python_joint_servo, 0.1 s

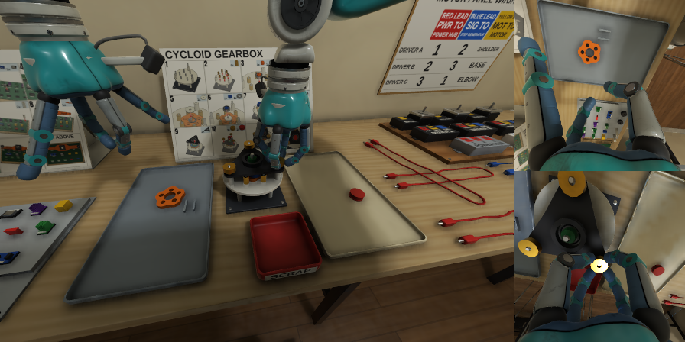R joints 83 39 -88 100 85 -73 -161, 427 -106 103, 0 1 -100, -51 -86 -1, 22, tips 0 -18 123, 18 0 123, 0 17 123, -17 0 123. L joints 77 48 -73 107 -94 86 -54, 427 156 160, -1 0 -100, -61 -79 0, 22, tips 0 18 123, 92 0 112, 0 -18 123, -91 0 113. Torso joints 464. Base. Head -10 38. Camera 162 -15 289, 77 -14 -62, -18 -98 0
right.servo_j([1.442, 0.676, -1.540, 1.753, 1.490, -1.270, -2.803])
right.gripper.move(0.022)
right.move_thumb(0.000, -0.018, 0.123)
right.move_index(0.018, 0.000, 0.123)
right.move_middle(0.000, 0.017, 0.123)
right.move_ring(-0.017, 0.000, 0.123)
left.servo_j([1.338, 0.835, -1.273, 1.869, -1.646, 1.507, -0.936])
left.gripper.move(0.022)
left.move_thumb(0.000, 0.018, 0.123)
left.move_index(0.092, 0.000, 0.112)
left.move_middle(0.000, -0.018, 0.123)
left.move_ring(-0.091, 0.000, 0.113)
torso.move(0.464)
base.move(0.000, 0.000, 0.000)
head.move(-0.176, 0.664)

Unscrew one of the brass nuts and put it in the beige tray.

right.servo_j([1.433, 0.673, -1.524, 1.750, 1.486, -1.294, -2.456])
right.gripper.move(0.026)
right.move_thumb(0.000, -0.020, 0.123)
right.move_index(0.019, 0.000, 0.123)
right.move_middle(0.000, 0.020, 0.123)
right.move_ring(-0.018, 0.000, 0.123)
left.servo_j([1.339, 0.834, -1.274, 1.867, -1.646, 1.507, -0.937])
left.move_index(0.096, 0.000, 0.108)
left.move_middle(0.000, -0.017, 0.123)
left.move_ring(-0.095, 0.000, 0.109)
